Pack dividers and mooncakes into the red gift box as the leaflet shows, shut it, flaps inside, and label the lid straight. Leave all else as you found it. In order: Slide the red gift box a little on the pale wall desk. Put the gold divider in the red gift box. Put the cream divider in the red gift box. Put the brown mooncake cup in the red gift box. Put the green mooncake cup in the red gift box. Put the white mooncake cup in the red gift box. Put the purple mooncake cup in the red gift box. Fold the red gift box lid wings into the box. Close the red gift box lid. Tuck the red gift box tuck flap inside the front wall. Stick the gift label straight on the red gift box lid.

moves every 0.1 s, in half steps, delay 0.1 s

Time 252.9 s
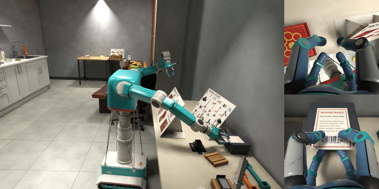C519 R638659491590544499468564430035t500475623i525500623m500524623r475500623e530603517 L573594665526588460554453430030t500522623i522500623m500478623r479500623e551592743

hold
hold
Rt500505500i495500500m500495500r505500500
hold
Rt500505500i495500500m500495500
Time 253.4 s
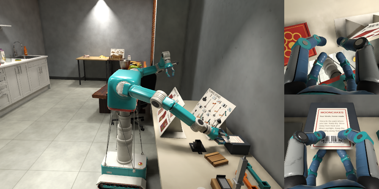C519 R638659491590544499468564430032t500478623i523500623m500523623r477500623e530603517 L573594665526588460554453430030t500522623i522500623m500478623r479500623e551592743

Rt500505500i495500500m500495500r505500500
Rt500505500i495500500m500495500r505500500
Rt500505500i495500500m500495500r505500500
Rt500505500i495500500m500495500r505500500
Rt500505500i495500500m500495500r505500500
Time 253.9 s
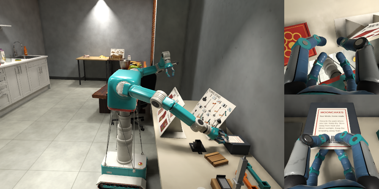C519 R638659491590544499468564430017t500485623i516500623m500516623r484500623e530603517 L573594665526588460554453430030t500522623i522500623m500478623r479500623e551592743

Rt500505500i495500500m500495500r505500500
Rt500505500i494500500m500494500r505500500
Rt500505500i494500500m500494500r505500500
Rt500505500i494500500m500494500r506500500
Rt500500499m500493499r506500499
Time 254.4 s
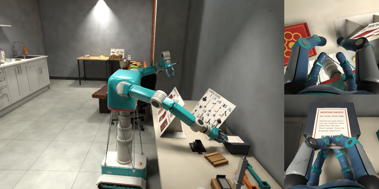C519 R638659491590544499468564430004t500492624i509500624m500509624r490500624e530603517 L573594665526588460554453430030t500522623i522500623m500478623r479500623e551592743

Rt500505497i492500495m500492495r507500496
Rt500515491i478500485m500478485r520500486
R500498500t500523484i467500472m500468473r531500474
Rt500524481i464500466m500466468r533500469
Ri465500467m500467469r532500471
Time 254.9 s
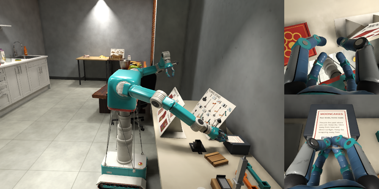C519 R638658491590543499469564430000t500495622i508500623m500506623r494500622e530602517 L573594665526588460554453430030t500522623i522500623m500478623r479500623e551592743

Rr531500472
Rt500522483i466500469m500468470
hold
R488502500
R474492500
R460480500
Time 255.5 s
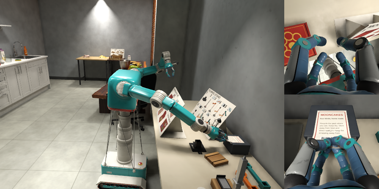C519 R638658491590543499469564430000t500495622i507500623m500506623r494500622e530602517 L574594665526588460554453430030t500522623i522500623m500478623r479500623e551592743

R458470500
R464458502t500518487i472500477m501473478r526500479
R464448504t500516489i475500481m501476482r522500483
R462438502m501476482
R462432500m501476482
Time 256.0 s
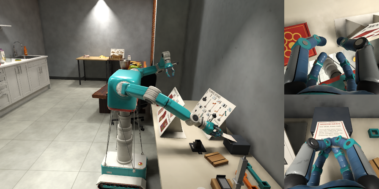C519 R627646491590544498468564430000t500495622i506500623m500506622r494500622e515590505 L573594665526588460554453430030t500522623i522500623m500478623r479500623e551592743

R470444502
R484472502
hold
R498498500
hold
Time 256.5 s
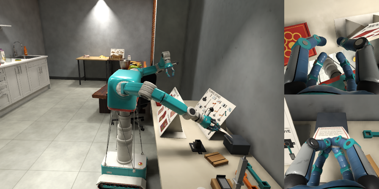C519 R623639491590544499468564430000t500495622i506500623m500506623r494500622e511584503 L573594665526588460554453430030t500522623i522500623m500478623r479500623e551592743

L498484512e492486510
L502454532e478462526
L504432548e474452526
L504426554e468448528
L506426554e466448526
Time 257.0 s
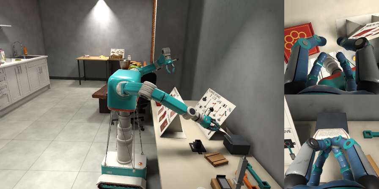C519 R623639491590544499468564430000t500495622i506500623m500506623r494500622e511584503 L574584672526588460554453430030t500522623i522500623m500478623r479500623e548585747

L506426556e464446522
L502440546e474462514
L500468522e488482506
L500490504
hold
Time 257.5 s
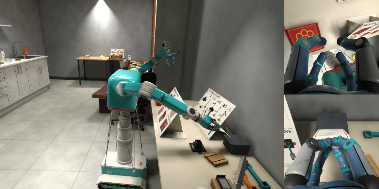C519 R623639491590544499468564430000t500495622i506500623m500506623r494500622e511584503 L575571682525588460554453430030t500522623i522500623m500478623r479500623e540574752

Rm501476481r523499483
Rm501476481r523499483 B500500499
Rm501476482r523499484 B500500494
Rm501476482r523499484 B500500487
Rm501476481r523499483 B500500478
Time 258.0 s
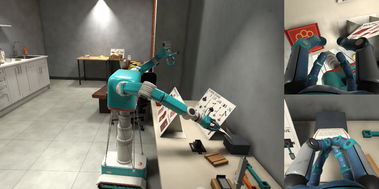C519 R621639489590544497467564430000t500495622i506500623m500506623r494500622e509584503 L576571681525588460553453429030t500522623i522500623m500478623r479500623e542574751

R494496498m501476482r523499483 B500499471
Rm501476482r523499483 B500498465
Rm501476482r523499483 B500497459
R500498498m501476482r523499483 B500496452
R498498498m502476482r523499483 L500498498 B500494446
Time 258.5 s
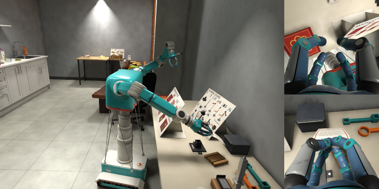C519 R598639470589544485457564436000t500495622i506500623m500506623r494500622e489584500 L581571666519588457543453423030t500522623i522500623m500478623r479500623e557574740

Rm502476482r523498483 B501492442
Rt501516489m502476482r523498483 B501490438
R500498498t501516489m502476482r523498483 B500488434
Rt501516489m502476482r523498483 B500486430
Rt501516489m502476482r523498483 B502483424
